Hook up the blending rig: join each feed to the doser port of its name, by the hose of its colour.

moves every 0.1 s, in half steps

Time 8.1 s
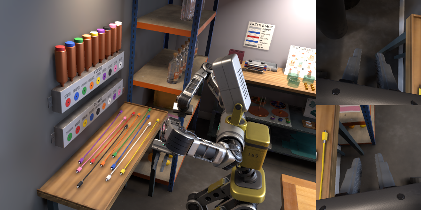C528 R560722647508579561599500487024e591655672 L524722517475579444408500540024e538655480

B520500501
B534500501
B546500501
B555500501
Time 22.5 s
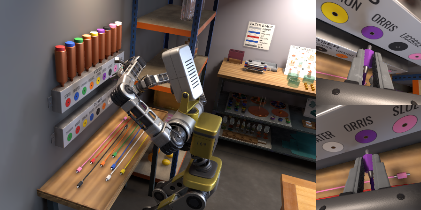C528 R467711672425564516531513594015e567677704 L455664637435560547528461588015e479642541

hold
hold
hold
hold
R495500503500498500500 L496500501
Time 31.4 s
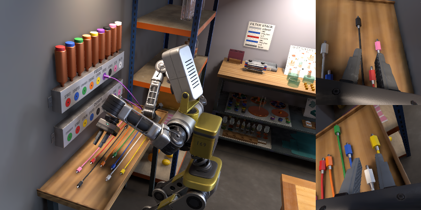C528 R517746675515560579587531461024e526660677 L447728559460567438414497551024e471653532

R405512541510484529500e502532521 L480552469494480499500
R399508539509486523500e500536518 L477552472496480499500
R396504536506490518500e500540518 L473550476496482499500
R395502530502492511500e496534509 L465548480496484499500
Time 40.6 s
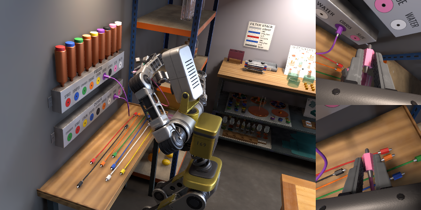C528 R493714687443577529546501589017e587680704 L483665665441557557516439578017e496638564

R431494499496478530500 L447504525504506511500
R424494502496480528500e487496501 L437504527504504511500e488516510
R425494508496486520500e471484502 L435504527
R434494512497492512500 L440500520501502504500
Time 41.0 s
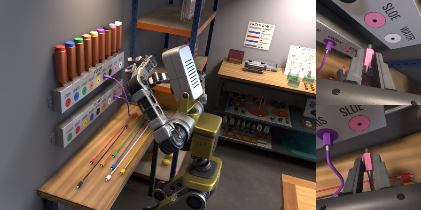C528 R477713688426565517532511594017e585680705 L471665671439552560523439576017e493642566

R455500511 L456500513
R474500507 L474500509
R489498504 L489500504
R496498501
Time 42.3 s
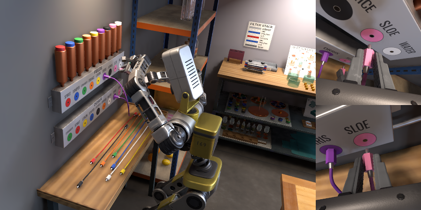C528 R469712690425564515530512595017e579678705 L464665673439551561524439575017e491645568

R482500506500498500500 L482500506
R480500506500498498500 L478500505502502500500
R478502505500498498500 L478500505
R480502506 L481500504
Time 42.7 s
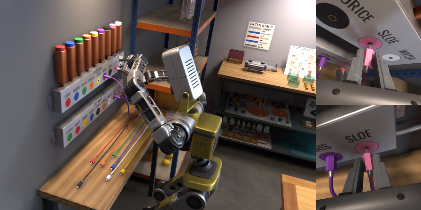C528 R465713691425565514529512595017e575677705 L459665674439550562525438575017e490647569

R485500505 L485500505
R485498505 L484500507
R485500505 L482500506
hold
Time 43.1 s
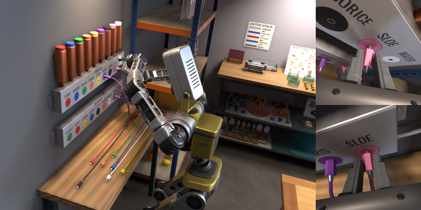C528 R464713692426565514529512595017e573676704 L459665674440551561524439575017e490648570

hold
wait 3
L472502508508498502500
L459504507515498499500
L455504509524498495500
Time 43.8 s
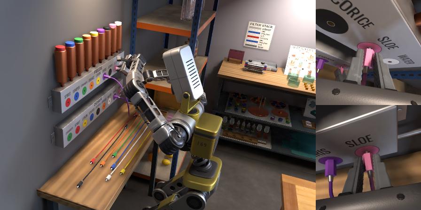C528 R464713692426565514529512595017e573676704 L458665675441549564524435572017e489648569

L454504506528498494500
L454504506532496493500e477508476
R489500504502500502500 L464504504532494493500
R482500506510500500500 L472504504524494495500
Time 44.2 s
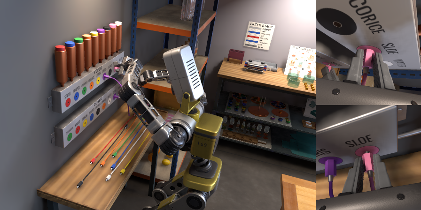C528 R464713692426565515529512595017e573676704 L457665675445539574520420557017e484649563

R474502509519498498500 L481504504
R471500510506500501500 L487504503
R471500512486500509500 L491504504504496501500
R473502510473500512500
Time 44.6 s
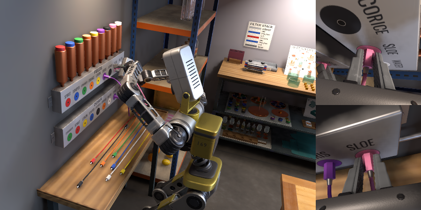C528 R462713692427566515529510595017e571675704 L457665675444536575518417553017e483649562

R478500507472500514500
R485500505494500507500e502500500 L493504503
R491500502518500500500e492490498 L495502503
R498500500520500500500e495488497 L500500502
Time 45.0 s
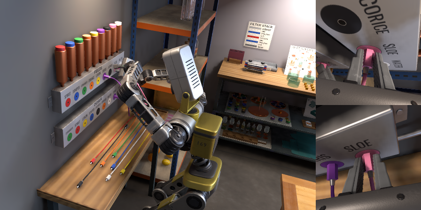C528 R462713692425565512529516594017e573676705 L457665675444535575518417553017e483649562

R502498498 L502500500
L502500500
hold
L502500500
R502498498
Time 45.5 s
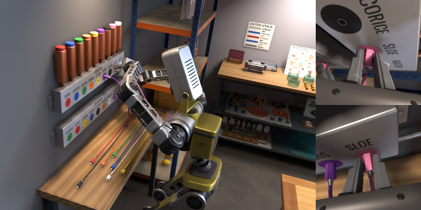C528 R462713692425564514529512595017e573675704 L457665675444535575518417553017e483649562

R502498498500498500510 L504500501500500500510
R502498498500498500507 L504500501500500500507
hold
hold
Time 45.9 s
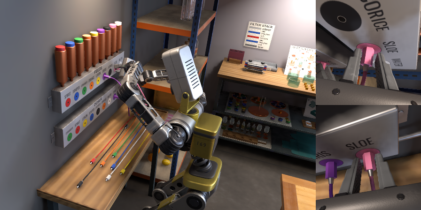C528 R463713692425564514528512595024e573675704 L457665675444535575518417553024e483649562

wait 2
B499500500
B490500500
B475500500
B462500500
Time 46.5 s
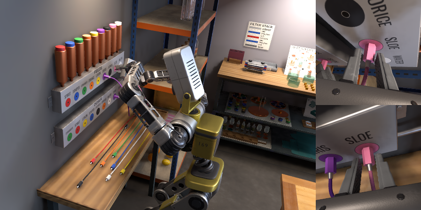C528 R467713691425565514528513595024e578675703 L461666674444536575518417553024e488649560

B458500499
B465500499
B480500500
hold
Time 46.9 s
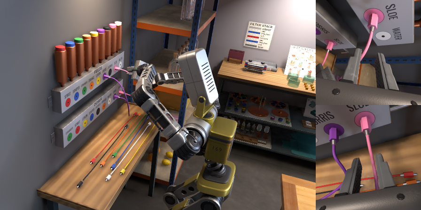C528 R482712685425564514528512595024e592675697 L476665668444535575518417553024e501649555

hold
hold
hold
hold
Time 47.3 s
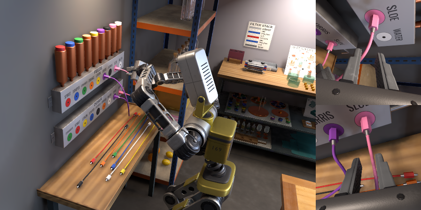C528 R480713685425564514528512595024e591675697 L475665668444535575518417553024e501649555

hold
hold
hold
hold
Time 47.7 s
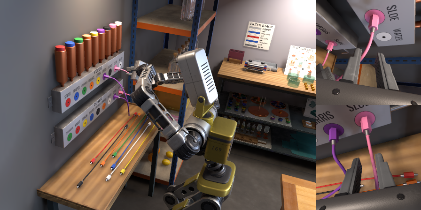C528 R480713685425564514528512595024e591675697 L475665668444535575518417553024e501649555

hold
R500492500 L509500498
R502482500 L518500494498496498500
R506460501502502498500 L534498487493492492500
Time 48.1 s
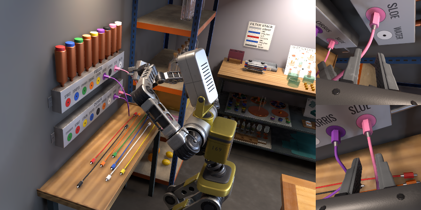C528 R481710685425565514528512595024e591675697 L477665667443537573516417554024e501648555

R514442503503504495500 L547496480490488490500
R535428499504506493500 L557496474487484485500
R559424494504508493500 L560496468483482482500
R575424492504510493500 L554498467483482484500
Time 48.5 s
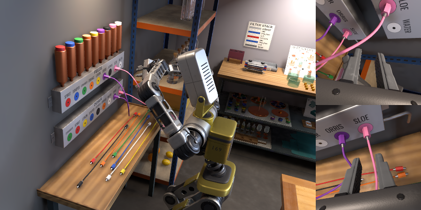C528 R490694685429568520534508594024e595672697 L489664661440550562500423563024e507643557

R582428489504510491500 L547500465483484484500e530476504
R587438486503512486500 L540504460483484484500
R593452486503518484500e528482492 L537508453483484486500
R595474486502524480500 L536516449483486486500
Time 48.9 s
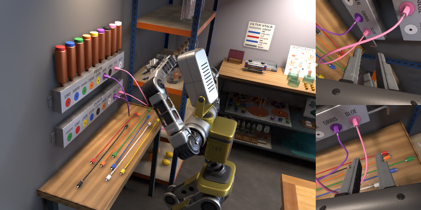C528 R509682682438573529544502590024e602670696 L498666652439564547484432571024e512639557

R597496487503528476500 L533522444483486486500
R588518491501532476500 L529526443482486488500
R577534496499534475500 L527530442482486490500
R565548502497534477500 L525536442484488490500
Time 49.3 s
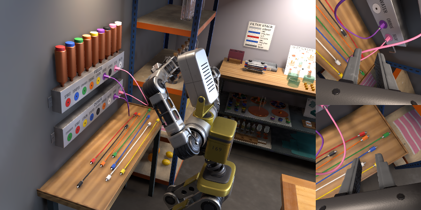C528 R527686680460582541563493577024e605668695 L505672639441574532471443577024e512637554

R558560509496532479500 L521538441483488492500e498492483
R550570513495534478500 L520542439483488494500
R545578518494534482500 L520546437483488494500
R538586523493536486500 L515550434482488496500
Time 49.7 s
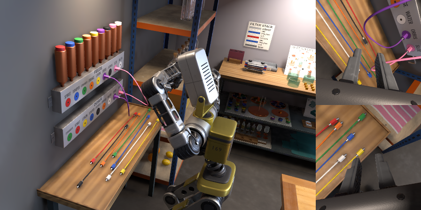C528 R538702683482588544579486560024e606673696 L509681626443580518462454580024e511636551

R531590525492536490500 L511554431482486498500
R525592528493538494500 L508558428482486500500
R518594531496538499500 L502560427482486500500e492500488
R508590530503536507500 L494562427481484502500
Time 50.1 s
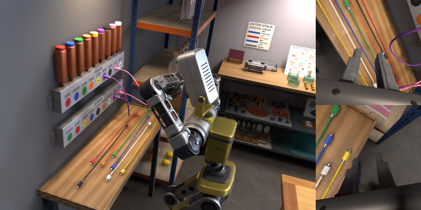C528 R543722690497590544592485536024e608681697 L510694610441581501454465581024e508636547

R498584528508534512500 L485562429481482502500
R489576524511532517500 L475560435481482502500
R481568520514530519500 L470558440481480502500
R476556517518526522500 L463556445483480502500
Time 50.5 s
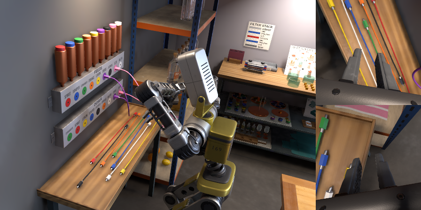C528 R540738695498585552599496512024e607684698 L504707596441578482443475578024e505639547

R470546514519524525500 L458556450483480502500e482520500
R462536512519522527500 L451554452484478500500e482522500
R459528511519522527500 L446552455485476501500e477526501
R452520512519520527500 L440552458486474499500
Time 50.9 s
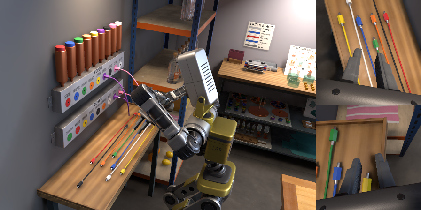C528 R532746698492576565599514496024e596683699 L493718586445575463430483570024e500644546

R446516513518520529500 L435552459486474499500
R439512515516520528500 L429554460486472499500
R435506516516518528500 L424556463486470497500
R431504518517518526500 L420556464486470497500
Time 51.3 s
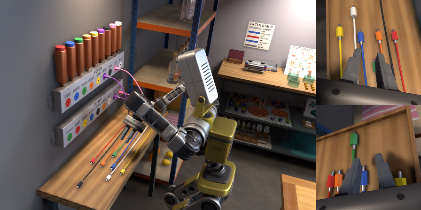C528 R519748701487564576592535485024e581683697 L477731578457571444416491554024e493654546

R426504521515518524500 L417554465486472497500
R422502520512516519500 L415552469488472497500e479554510
R422500518509516514500 L411552474491472496500e482560515
R422500511504514509500 L412548483491476496500e487568522
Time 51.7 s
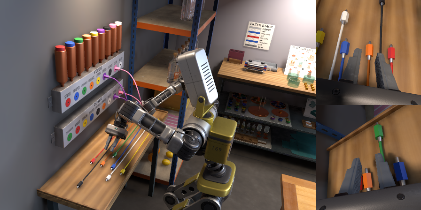C528 R502748705490556582585548477024e565685693 L458742571473566430406498535024e488666549

R422502499501512506500 L412544489493482496500e492572529
R437504478 L428532501496490499500e498562526
R454504459500502502500 L444520510500496500500e501554523
R471504463500502500500 L464510513e502538517
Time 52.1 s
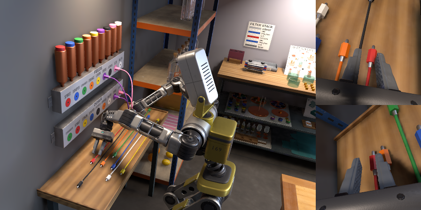C528 R489749700493556583582550473024e552687686 L444748571479565427404501528024e487681554

R481502475 L480504508e500522508
R492502488 Le498510502
R499500496
hold
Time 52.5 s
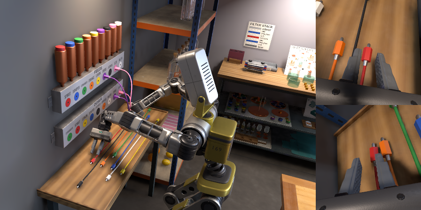C528 R488750698493556583582550473024e549688683 L443748572479565427404500528024e487684555

L500500502
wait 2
R502500502498500498500 L500502498
R503502507497502493500 L499506496
R504506511495506487500 L496510491
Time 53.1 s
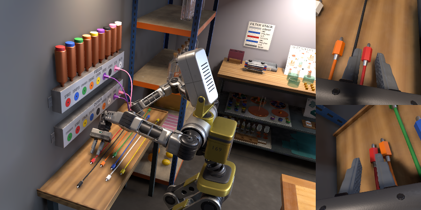C528 R488750698495557582583548472024e549688684 L443749572478565427404500529024e487684555

R505510515493508478500 L495514487500502500500
R506510520490510473500 L494516482
R507512522486510468500 L494518482502502500500
R502516517485506466500 L496522489502502500500
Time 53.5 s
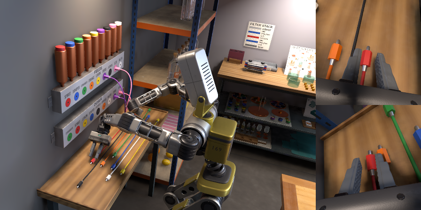C528 R489752702512562577589529464024e546689681 L441752568477565428405500530024e486685552

R498520510486504468500 L499522494
R498526508488502471500 L500520500e498518498
R499530506489500475500 L498516502e497522497
R499530506491500484500 L497510503
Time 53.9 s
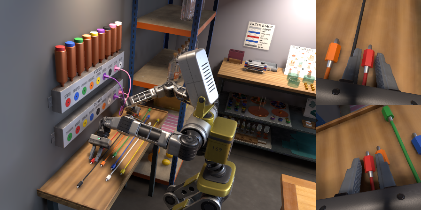C528 R489753703527564572592505460024e539692675 L441756567477565428405499530024e485688551

R499530506494500490500 L500506502
L499504504
hold
hold
